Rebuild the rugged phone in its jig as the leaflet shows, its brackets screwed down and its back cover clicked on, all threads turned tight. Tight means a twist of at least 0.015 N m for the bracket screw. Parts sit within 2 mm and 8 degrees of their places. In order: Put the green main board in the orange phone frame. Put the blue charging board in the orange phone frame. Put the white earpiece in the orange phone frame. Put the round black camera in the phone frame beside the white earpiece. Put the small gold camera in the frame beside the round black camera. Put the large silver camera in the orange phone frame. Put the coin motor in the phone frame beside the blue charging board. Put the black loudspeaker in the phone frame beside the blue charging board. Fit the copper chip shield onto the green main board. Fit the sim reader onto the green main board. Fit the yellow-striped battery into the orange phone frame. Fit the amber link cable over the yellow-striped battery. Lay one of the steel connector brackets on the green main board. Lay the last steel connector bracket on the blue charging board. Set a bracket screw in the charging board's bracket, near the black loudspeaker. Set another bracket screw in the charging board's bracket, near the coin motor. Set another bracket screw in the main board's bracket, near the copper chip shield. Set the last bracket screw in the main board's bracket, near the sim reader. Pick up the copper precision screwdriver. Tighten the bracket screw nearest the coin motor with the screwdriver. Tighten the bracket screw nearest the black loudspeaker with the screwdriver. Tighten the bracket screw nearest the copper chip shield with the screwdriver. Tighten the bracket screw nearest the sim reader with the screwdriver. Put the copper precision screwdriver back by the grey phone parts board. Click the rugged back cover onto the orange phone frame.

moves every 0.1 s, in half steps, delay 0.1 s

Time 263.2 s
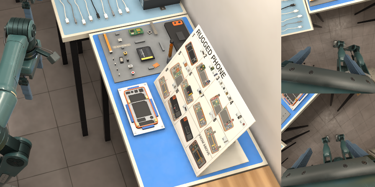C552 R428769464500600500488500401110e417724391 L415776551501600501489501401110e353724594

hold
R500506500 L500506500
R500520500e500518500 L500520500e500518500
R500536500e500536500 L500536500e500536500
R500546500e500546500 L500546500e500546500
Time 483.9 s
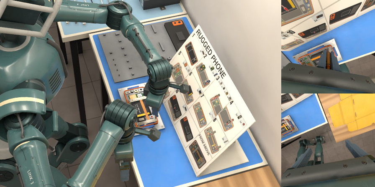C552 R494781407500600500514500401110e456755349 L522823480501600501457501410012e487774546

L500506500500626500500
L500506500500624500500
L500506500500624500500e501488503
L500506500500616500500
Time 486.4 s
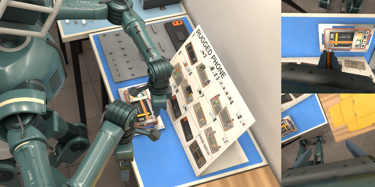C552 R494781407500600500514500401110e456755350 L522824480501600500492500600012e488769546

L500494500500498500500
L498488499500490500500
L496488498500472500500e502488501
L494494498500450500500
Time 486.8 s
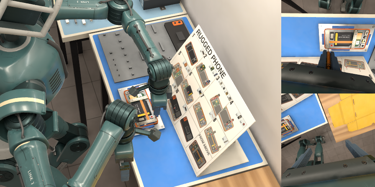C552 R494781407500600500514500401110e456755350 L522823480501600500489500599012e488769547

L493498497500428500500
L491500496500410500500
L488500497500398500500
L487500494500390500500
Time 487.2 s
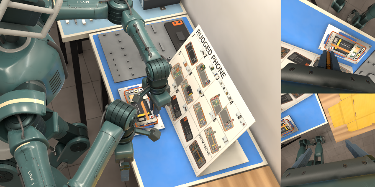C552 R494781407500600500514500401110e456756350 L520822479501600501443500582012e488769547

L487500494500386500500e499506497
L487500494499386502500e500506496
L487498494500384500500e499508497
L485500494500384500500e500512496
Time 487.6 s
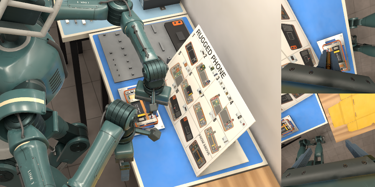C552 R494781407500600500514500401110e456755350 L517822478500600500400500503012e488771547

L485500494500384500500e500510496
L487500494500384500500e498512499
L489498495500384500500e499510497
L487500494499384502500e499512497
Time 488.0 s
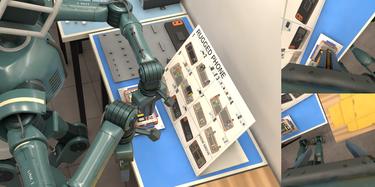C552 R494781407500600500514500401110e456755350 L514822477501600501424501435012e487773546

L487500494500386500500e498510499
L487500494500386500500
L487498494500384500500
L487500494500384500500
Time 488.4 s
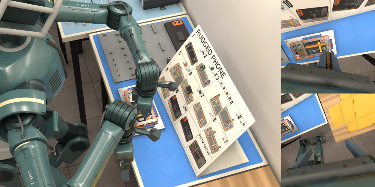C552 R494781407500600500514500401110e456755350 L511822475500600500509500400012e487776545

L487500494500386500500
L487498494500390500500
L487500494500398500500
L490500493500406500500e498510495
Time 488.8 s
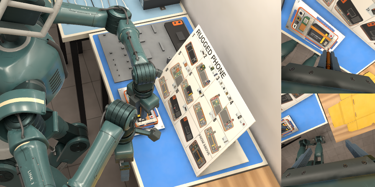C552 R494781407500600500514500401110e456755350 L509822474500600500573500432012e486780545

L491500496500422500500
L494498498500432500500
L494500498500446500500
L494500498500458500500
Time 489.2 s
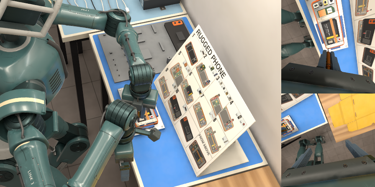C552 R494781407500600500514500401110e456755350 L507821473501600500599500485012e486782544

L496500498500472500500
L500500500500484500500
L500500500500492500500
hold
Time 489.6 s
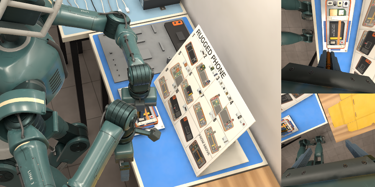C552 R494781407500600500514500401110e456755350 L506822473500600500600500509012e485784543

hold
hold
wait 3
L500506500
L500510500
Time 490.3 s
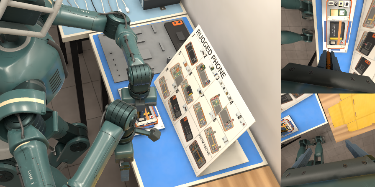C552 R494781407500600500514500401110e456755350 L506822473501600500600499510012e485784543

L500512500
L500510500500508500500
L500506500502550501500
L500504500502594501500
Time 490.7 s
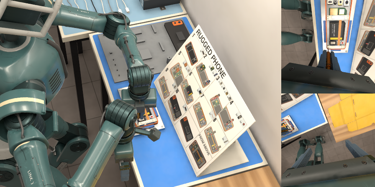C552 R494781407500600500514500401110e456755350 L506823473501600500600499503012e485785543

L500504500500616500500
L500504500500622500500
L500504500500622500500e506476507
L500504500500622500500
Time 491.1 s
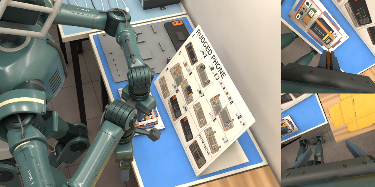C552 R494781407500600500514500401110e456755350 L506823473501600501561500421012e486780544

L500504500500622500500
L500504500500624500500
L500504500500624500500
L500504500500622500500e503484503
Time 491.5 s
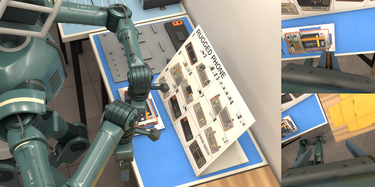C552 R494781407500600500514500401110e456755350 L506823473501600500488500401012e487777545

L500504500500624500500
L500504500500624500500
L500504500500622500500e502484505
L500504500500624500500
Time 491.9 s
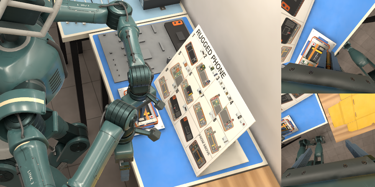C552 R494781407500600500514500401110e456755350 L506823473501600500415501448012e487774545

L500504500500622500500
L500504500500624500500
L500504500500624500500
L500504500500622500500e502486501
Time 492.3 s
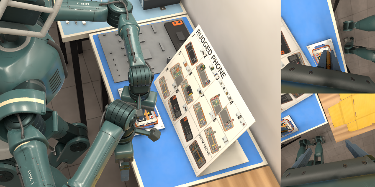C552 R494781407500600500514500401110e456755350 L506823473500600500406500533012e488772546

L500504500500622500500
L500504500500622500500
L499504502500622500500
L499504502500622500500e501492498
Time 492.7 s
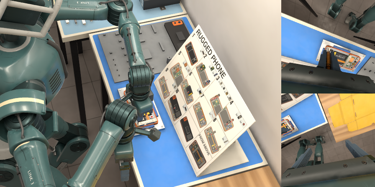C552 R494781407500600500514500401110e456755350 L506823473500600500478500597012e488769546

L500504500500622500500
L500504500500624500500
L500504500500624500500
L500504500500612500500e502488501
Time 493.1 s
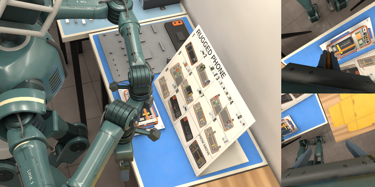C552 R494781407500600500514500401110e456755349 L506823473500600500553500585012e488768546

L499504502500572500500
L499504502500528500500
hold
hold
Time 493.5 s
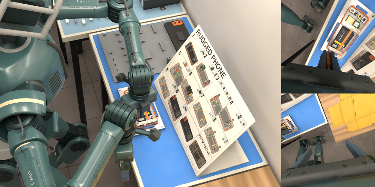C552 R494781407500600500514500401110e456756350 L506823473501600500584499555012e488766546

L500500500
L500496500502492501500
L500496500502450501500
L500498500500406500500
L500500500500384500500
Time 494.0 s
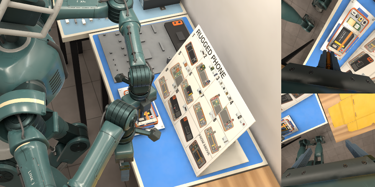C552 R494781407500600500514500401110e456756350 L506823473500600501575499567012e488766545

L500498500500380500500
L500500500500380500500
L500500500500380500500e499500502
L500500500500378500500
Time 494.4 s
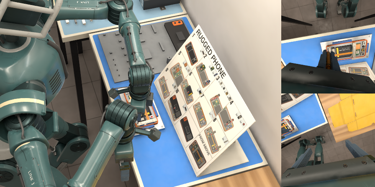C552 R494781407500600500514500401110e456756350 L506823473500600500498500600012e488768546

L500500500502380501500
L500502500502378501500
L500500500500378500500
L498500499500380500500
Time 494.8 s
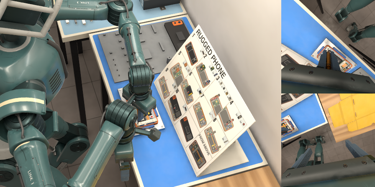C552 R494781407500600500514500401110e456755350 L506823473500600500421500561012e488769546

L500500500500378500500e499504502
L500500500500378500500
L500500500500378500500
L500500500500378500500
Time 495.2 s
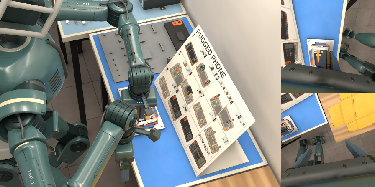C552 R494781407500600500514500401110e456755350 L506823473501600500406501466012e488772546

L500500500500378500500
L500498500500378500500
L498500499500378500500
L501500498500380500500e498512495
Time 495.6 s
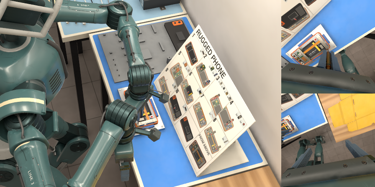C552 R494781407500600500514500401110e456755350 L506823473501600500458501409012e487775545

L500500500500380500500
L500500500500378500500
L500500500500378500500e497514497
L500500500500380500500
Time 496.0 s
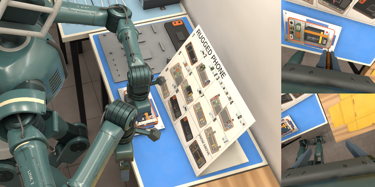C552 R494781407500600500514500401110e456755350 L506823473501600501553500415012e486779544

L500500500500380500500
L500500500500378500500e495518496
L500502500500386500500
L502504501500430500500e493524495
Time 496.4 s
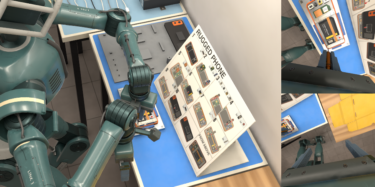C552 R494781407500600500514500401110e456755350 L506823473500600501599500488012e485782543

L500508500500482500500
L500506500500544500500
L500502500500594500500
L500502500500618500500e507478505
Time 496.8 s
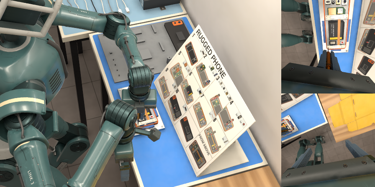C552 R494781407500600500514500401110e456755350 L506824473500600501600500495012e485784543

L500502500500622500500
L500502500500620500500
L500502500500620500500e505480504
L500502500500622500500
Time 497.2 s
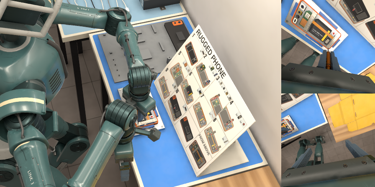C552 R494781407500600500514500401110e456755350 L506824473501600501561500421012e486780544

L500502500500622500500
L500502500500622500500e503484503
L500502500500620500500
L500502500500622500500
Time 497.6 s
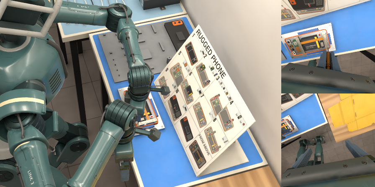C552 R494781407500600500514500401110e456755350 L506824473501600500476501403012e487776545

L500502500500622500500e503484503
L500502500500622500500
L500502500500622500500
L500502500500620500500
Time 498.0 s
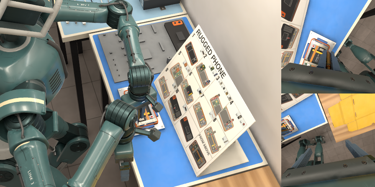C552 R494781407500600500514500401110e456755350 L506824473501600500409501459012e487773546

L500502500500622500500e502486501
L500502500500620500500
L500502500500622500500
L500502500500620500500
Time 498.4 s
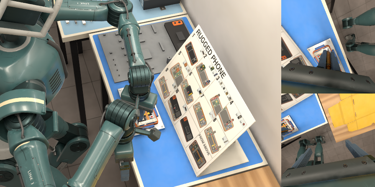C552 R494781407500600500514500401110e456755350 L506824473501600500411500545012e488770546

L500502500500620500500e502486501
L500502500500622500500
L500502500500620500500
L500502500500620500500
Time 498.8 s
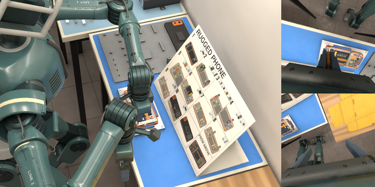C552 R494781407500600500514500401110e456755350 L506824473501600500479500598012e488768546

L500502500500622500500
L500502500500622500500e501490498
L500502500500614500500
L500502500500572500500
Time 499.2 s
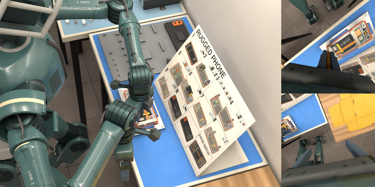C552 R494781407500600500514500401110e456755350 L507824473501600500562499578012e488767546

L500502500500526500500
hold
hold
L500498500
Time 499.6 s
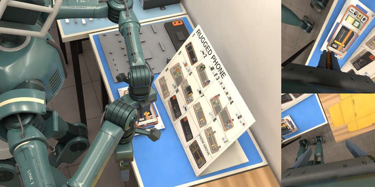C552 R494781407500600500514500401110e456755350 L506824473501600500584499554012e488766546

L500494500500490500500
L500494500500450500500
L500496500500406500500
L500500500500384500500e500502500
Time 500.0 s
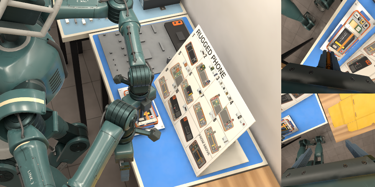C552 R494781407500600500514500401110e456755350 L506823473501600500568499573012e488766546

L500500500500380500500
L500500500500380500500
L500500500500380500500
L500500500502378501500
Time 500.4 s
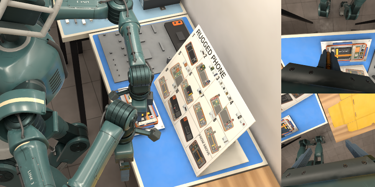C552 R494781407500600500514500401110e456755350 L506823473501600500476500597012e488768546

L500498500500378500500e499504502
L500500500500380500500
L500500500500380500500
L498500499500378500500
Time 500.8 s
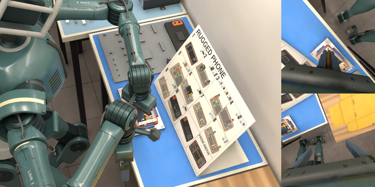C552 R494781407500600500514500401110e456755350 L506823473501600500409500542012e488770546

L498500499500378500500e499504502
L500500500500380500500
L502500501500378500500
L500500500500378500500
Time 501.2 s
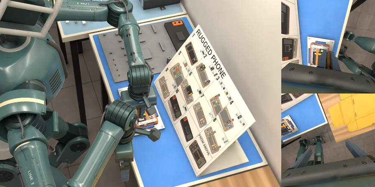C552 R494781407500600500514500401110e456755350 L506823473501600500411501455012e488772546

L498500499499380502500
L500500500500380500500
L500500500500380500500e498508499
L500500500500378500500
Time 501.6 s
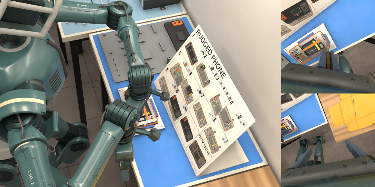C552 R494781407500600500514500401110e456755350 L506823473501600501467501406012e487774545

L500500500500378500500
L500500500500378500500
L501500498500378500500
L501500498500378500500e497514497
